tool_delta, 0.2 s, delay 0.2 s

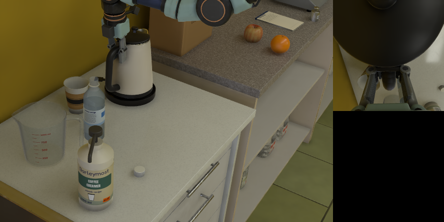R -96 755 1445, 8 99 12, 84 0 -54, 20. Base. Camera 925, 4 55 84, 100 -7 0

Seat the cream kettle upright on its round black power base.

R499500508500502500480 B500500500
